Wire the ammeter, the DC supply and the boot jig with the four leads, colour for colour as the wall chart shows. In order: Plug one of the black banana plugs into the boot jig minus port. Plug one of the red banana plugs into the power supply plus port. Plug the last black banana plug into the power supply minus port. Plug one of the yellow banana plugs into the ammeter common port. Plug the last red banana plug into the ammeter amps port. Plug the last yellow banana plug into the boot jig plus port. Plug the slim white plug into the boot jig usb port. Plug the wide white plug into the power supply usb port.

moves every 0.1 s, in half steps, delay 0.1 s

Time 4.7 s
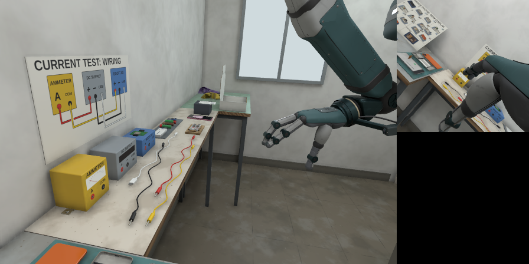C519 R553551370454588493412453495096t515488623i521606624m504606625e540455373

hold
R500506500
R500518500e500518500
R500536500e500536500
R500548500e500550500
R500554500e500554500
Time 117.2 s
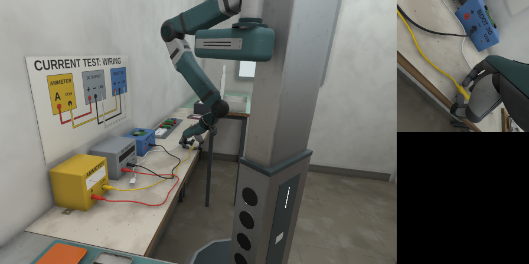C519 R496603488505597522403500522009t517529607i518565607m506543574e474482501

Rt500504500i500495501
Rt500503500i500495501
hold
Rt500498500i500495501
Rt500496500i500495501
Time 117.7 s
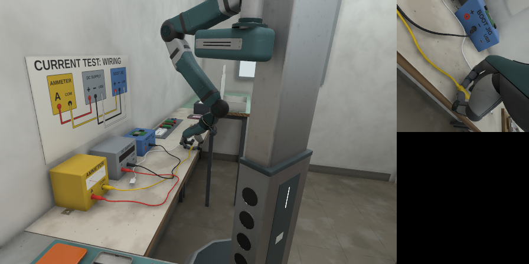C519 R496603488504597522403499522001t517534607i518559608m507543574e473482501

Rt500498500i500499500
Rt500502499i500499499m500501499
Rt501505498i501498498m500500497
hold
Rm500500497
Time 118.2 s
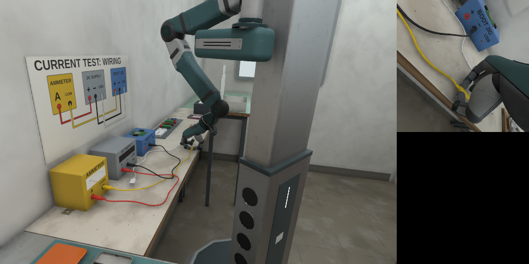C519 R496603488505597522403500522001t518534606i519556607m507543573e473482501

Rt500503499m500500497
Rm500500497
Rm500500497
Ri500497500m500500497
hold
R501496494500498498500t500504498i500495498m500500497
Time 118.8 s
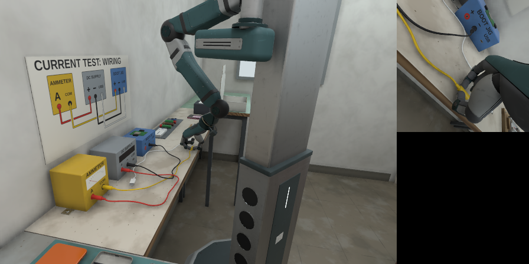C519 R496603488505597522403500522000t518534606i519556607m507543567e474482501

R497486486497492495500t500506497i501494497
R493464479496486493500t500505498i501495497m500501498
R493438475499484494500t500503499i501496498m500501498
R491438475503480497500t500502500i501497499m500501499
R484460481509472496500t500503499i501496498
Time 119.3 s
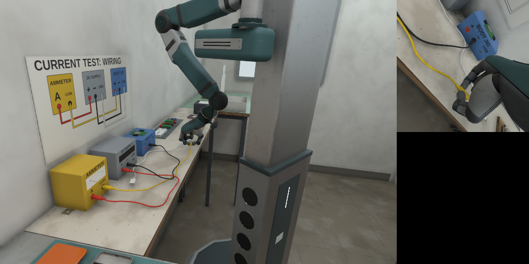C519 R495596484507598521401504514000t518535606i519556607m507544564e469475497

R478484484511468494500t500504499
R476494485512466489500t500503499i500497498
R475498487512466487500
R475500487512466487500m500500501
R475500487512466487500
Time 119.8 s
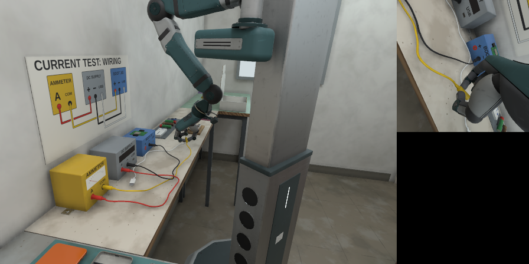C519 R489590480506594533402512485001t517535606i519556608m507545564e464466488

R476498485511466485500
R476498485511466485500
R475500487512466487500
R475500487512466487500
R476498485510466488500
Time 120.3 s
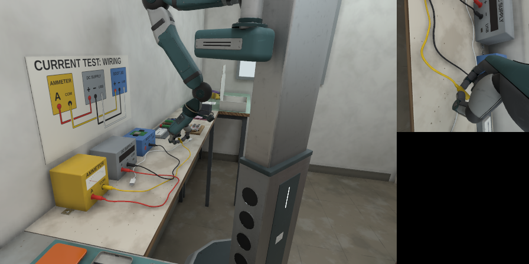C519 R483590477505590544413526458001t517535606i519556608m507545565e461458479

R476498485510466488500
R476500485510464488500
R474500485510464488500
R476498485510466488500
R476498483510466490500
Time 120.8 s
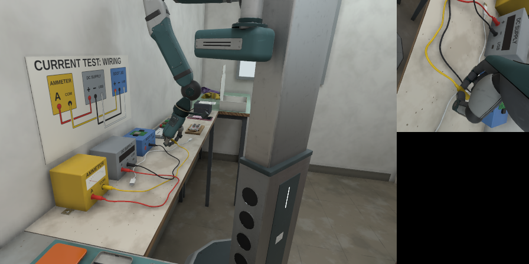C519 R477590474500585553433539437001t517535606i519556608m507545565e460451471

R476500483510464490500
R476500485510464488500
R474498485510464488500
R476498483508466488500
R476500483508466490500
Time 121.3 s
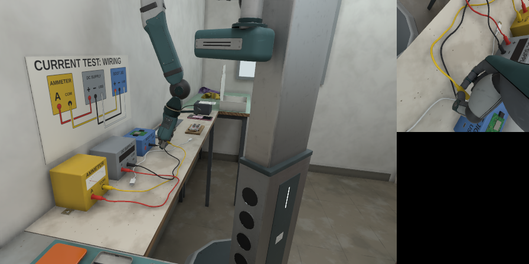C519 R470589471490580559460551424001t517535606i519556608m507545565e460446464

R472506485508468490500
R469516490506472490500
R468530495505480493500
R469540500502490498500i501495498
R478536503i501496498
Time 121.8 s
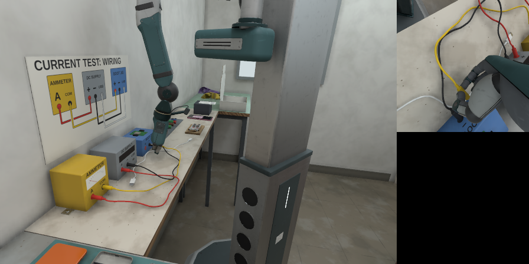C519 R462594468482578560483558420001t517535606i519556608m507545565e460447460

R490518500500500500500
hold
hold
hold
hold
R491502504
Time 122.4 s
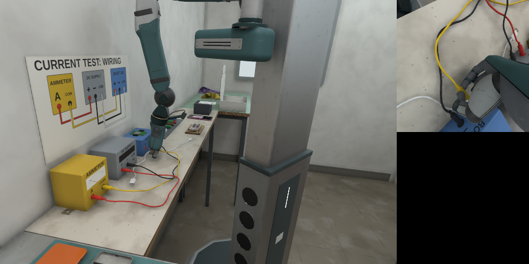C519 R460597468482578560483558420001t517534606i519556608m507545565e460451460

R483504508500502500500
R483502508
R487500505500502500500
R490500502
R490500502
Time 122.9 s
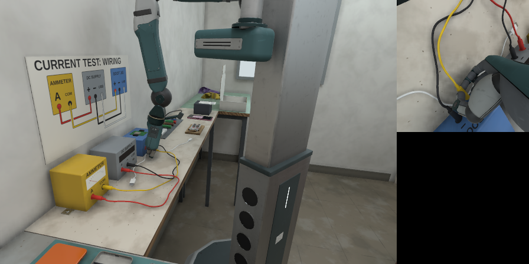C519 R457598470483578560483558420001t517534606i519556608m507545565e460451461

hold
hold
hold
R493496497502492508500t501506498i501493496m500500501
R489494498503486516500t501511495i502489493
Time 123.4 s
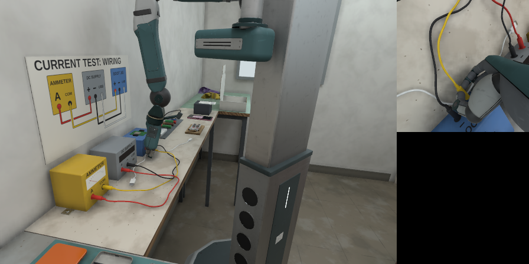C519 R456598470483578560482558420001t518534606i519556608m507545565e460451462

R491494498t501515492i503485490m500500499
R494496499501496506500t501517491i503484489
Rt501517490i503483487m500500498
R496500501
R496500501i503483487
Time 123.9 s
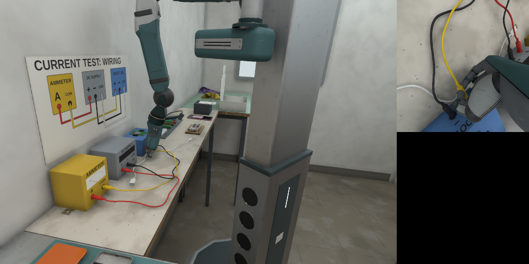C519 R455597470473575560483558420000t519535606i520556608m507545564e460451461

R494500501
R490500500
R484500501
R484500503
R482498504
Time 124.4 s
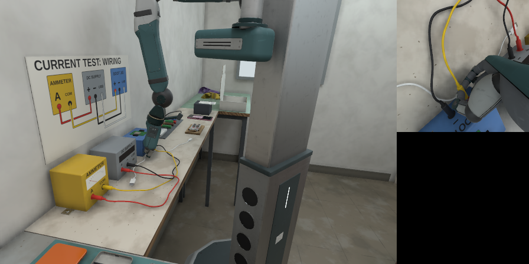C519 R453597470474575560484558420000t519535606i519556608m507545563e459452461

R478498503
R474498504
R474498504
R474498504500500502500
Rt499517490i503483489m500501499
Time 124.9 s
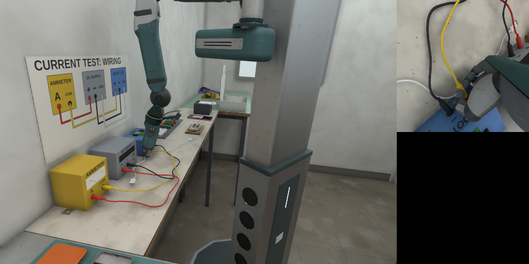C519 R451597470474575560484558420000t521536605i519556608m507545563e460451462

hold
hold
R494498499
R500498498
R502498500500500500500
hold
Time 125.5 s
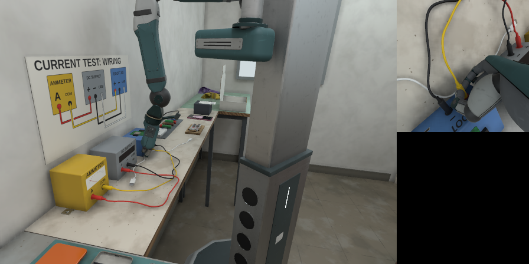C519 R451597470473575560484558420000t521536606i519555608m507546562e459451462

hold
hold
Rt500509495i502491494
Rt501500500i500499500
R500500500t500498500i499502500
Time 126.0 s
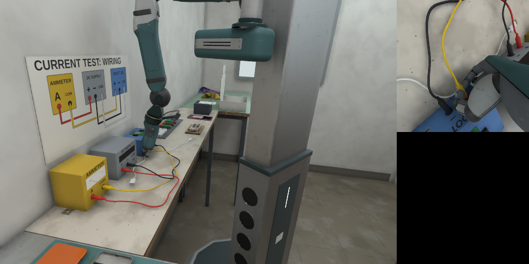C519 R451597470473575560484558420000t520536606i520555608m507546562e459451462

Rt500496500i499504500
Rt499493500i499510499m500499503
Rt497492501i499509499m500498507
Rt497496500i499505499m500498507
Rt498501500i499501500m500499507
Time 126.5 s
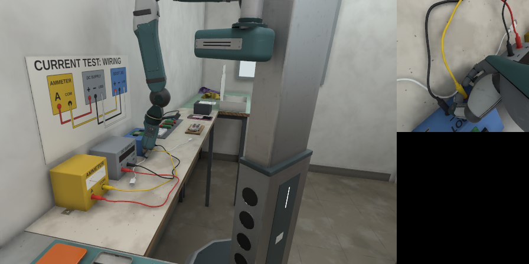C519 R451597470473575560484558420012t519527607i518565608m507544567e460451461

Rm500500505
Rm500500504
hold
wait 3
R500500498
hold
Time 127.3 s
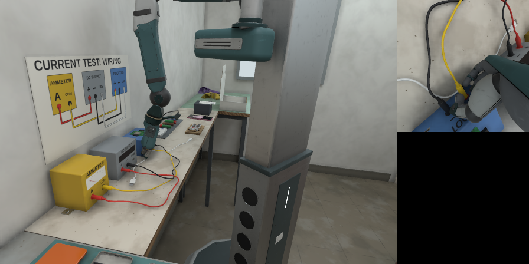C519 R451597470473575560484558420010t518529606i517565608m507543574e460451462

hold
hold
R512480487500496500500t500499500
R524458477500492500500
R537440482498498502500
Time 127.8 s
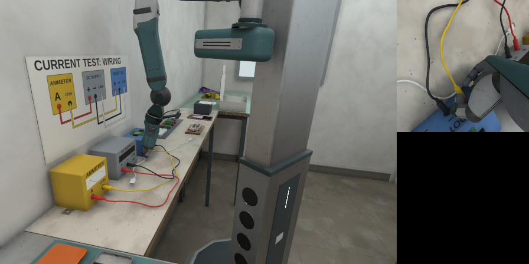C519 R452594468472575560485558420010t518529606i517565608m507543574e460450461

R545438499497508503500
R537460521495520505500
R526486535493532508500
R518502545491538508500
R516504546491540508500
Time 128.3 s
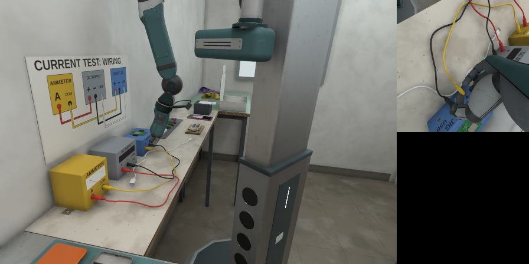C519 R461585471478577560471554421011t518528606i517565608m507543574e461441462

R518504545491540508500
R518506543492540510500
R518506543492538510500
R518504543492538510500
R519504543492538510500
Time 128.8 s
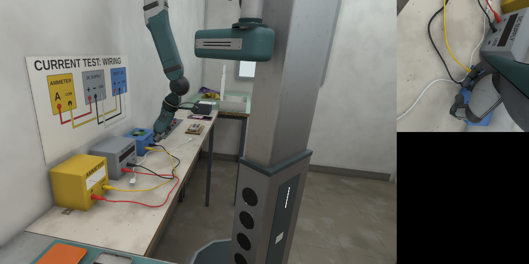C519 R466586482493580560441545433011t518528606i517565608m507543574e461444474

R521504542492538510500
R523504542492540510500
R523504542492540510500
R523506540492538512500
R525504540492538512500
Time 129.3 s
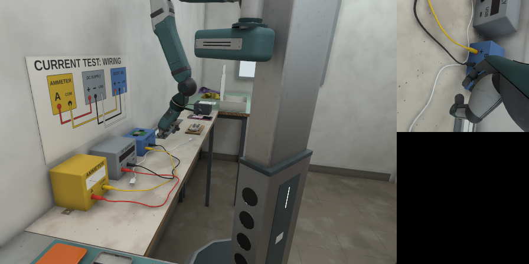C519 R472587492505584553417534455011t518528606i517565608m507543574e464447487

R525504540492538512500
R527504539492538512500
R526506537493538514500
R526504537493538514500
R528504537493538514500
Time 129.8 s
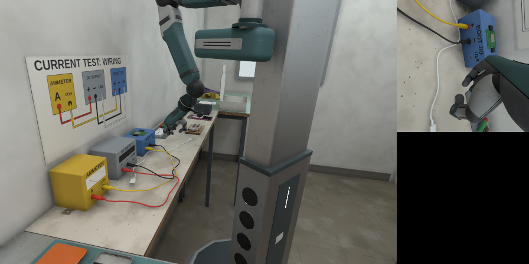C519 R479589500512589544404521484011t518528606i517565608m507543574e469452500

R530504536495538513500
R530504534495536513500
R530504534495536513500
R532504534493538514500
R533506532493538516500
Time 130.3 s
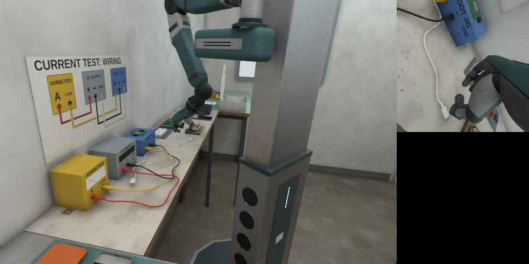C519 R486590509514593534402509516011t518528606i517565608m507543574e476457512

R533506532495538515500
R531504530495534515500
R521502520498522511500
hold
hold
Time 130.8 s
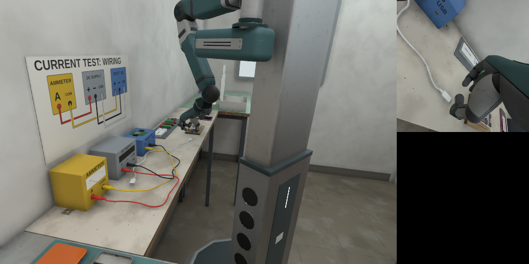C519 R493591514512596527409499541011t518528606i517565608m507543574e485461522

hold
R502522502
R502544502
R502548500
R500540500
